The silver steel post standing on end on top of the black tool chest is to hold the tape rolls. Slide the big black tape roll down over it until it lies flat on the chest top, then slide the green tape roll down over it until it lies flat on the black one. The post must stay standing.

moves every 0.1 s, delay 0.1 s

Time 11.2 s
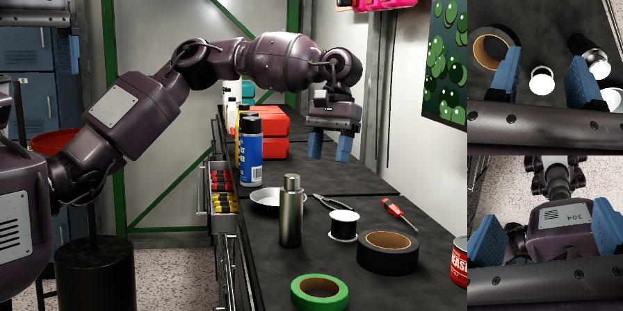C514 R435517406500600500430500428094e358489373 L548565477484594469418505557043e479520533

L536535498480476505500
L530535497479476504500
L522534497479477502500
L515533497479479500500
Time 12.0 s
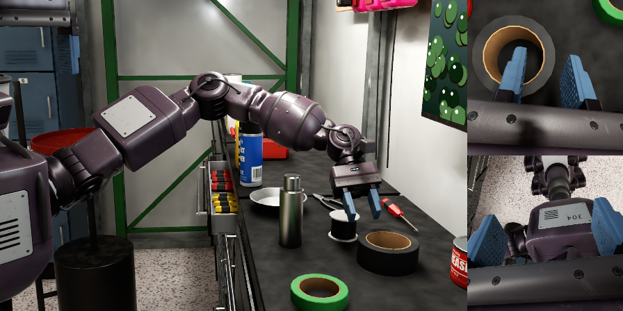C514 R436517406500600500430500428094e358489373 L566592476511561422401512495040e486540546

L500506499496496498500
hold
hold
hold
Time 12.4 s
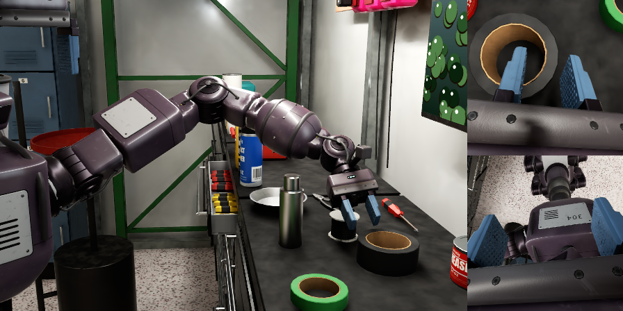C514 R435517406500600500430500428094e358489373 L566594476517557419402513489040e485543550

L500500500
hold
L500500499500500500492
L500501496
L499503492
L498505487
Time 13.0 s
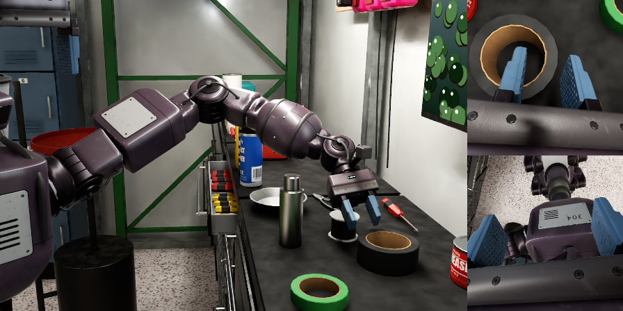C514 R435517406500600500430500428094e358489373 L567595475517557419401513489040e485543550

L498507485
L498509487
L499511491
L500511495
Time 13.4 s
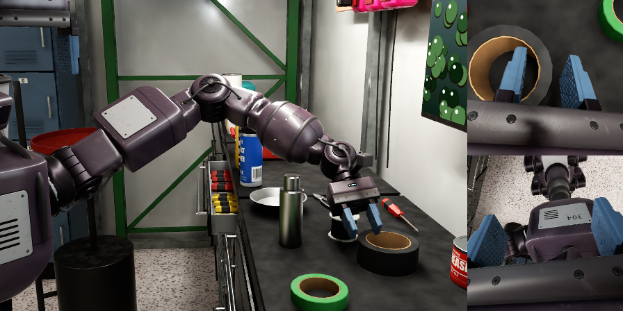C514 R435517406500600500430500428094e358489373 L566597469516557419401513489033e487542545

L500510497
L500507499
L500504500
L500502500
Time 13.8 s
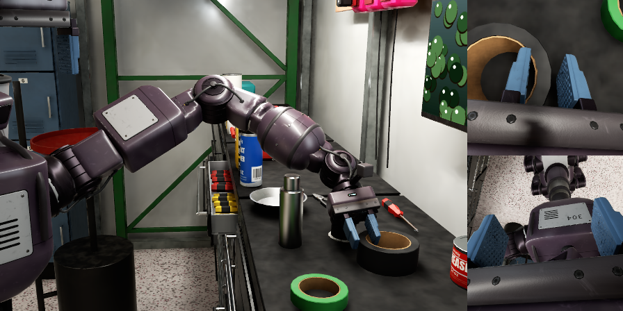C514 R436517406500600500430500428094e358489373 L566602467517557419401513489032e488542543

hold
hold
L500500500500500501492
hold
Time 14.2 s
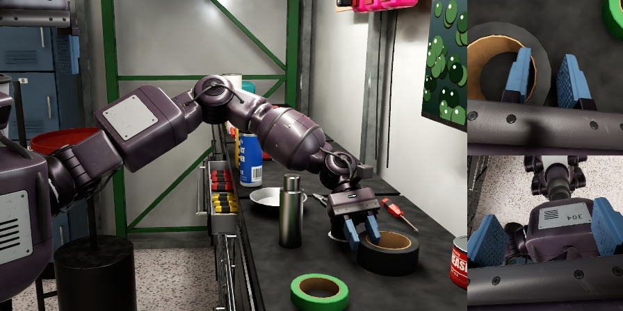C514 R435517406500600500430500428094e358489373 L566602467516557419401513489032e489542543

hold
L500500500500500500492
hold
hold
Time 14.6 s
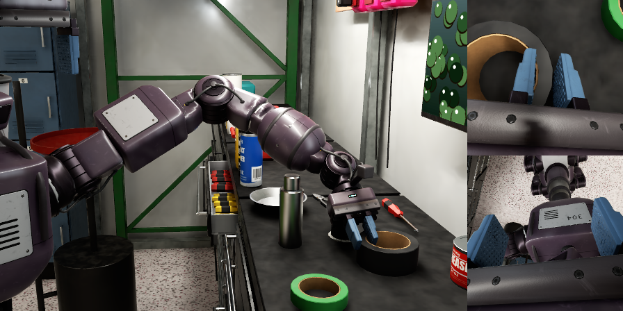C514 R435517406500600500430500428094e358489373 L566602468516557419401512489022e489542543

hold
L500500500500500499492
hold
L501501500500500499492
hold
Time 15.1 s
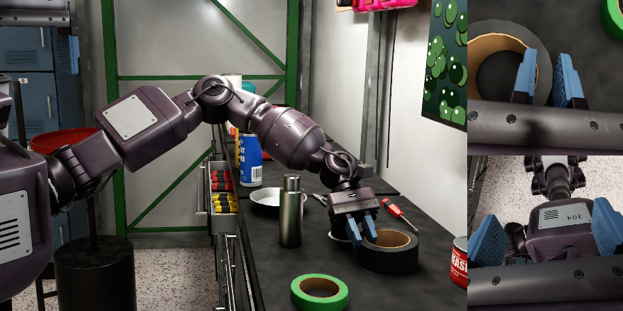C514 R435517406500600500430500428094e358489373 L565602467516557419401513489021e489542543

hold
L501496500
L501490500
L500479499
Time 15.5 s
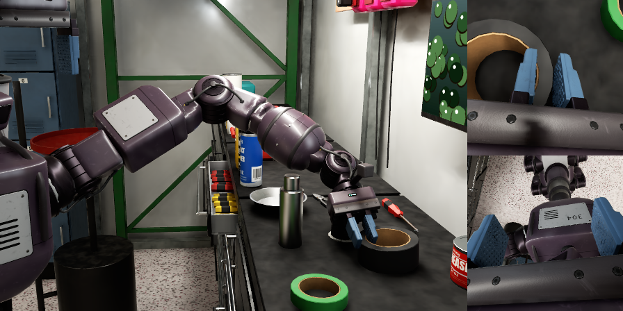C514 R436517406500600500430500428094e358489373 L566601468516557419401513489020e489542543

L499469500
L497461502
L494458503500499500500
L489462504500497501500
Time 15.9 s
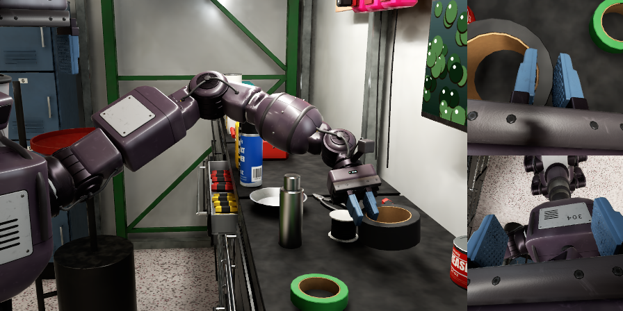C514 R436517406500600500430500428094e358489373 L565587468516557419401513489020e486540546

L485468504500497501500e491523532
L482470504499497501500e494538533
L480470506499496501500
L476469508500495501500
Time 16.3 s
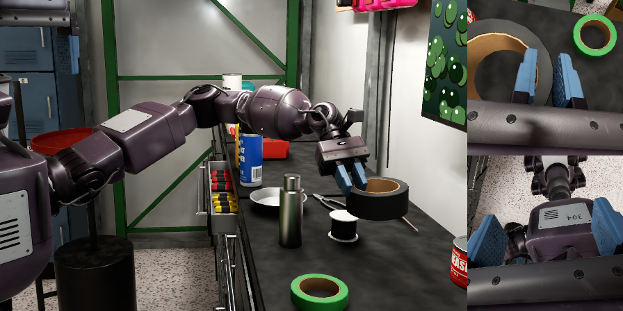C514 R436517406500600500430500428094e358489373 L558574470519557420402510484020e482548559

L471468508500494501500
L468469511500494502500
L465476512500495502500
L462484512500495501500
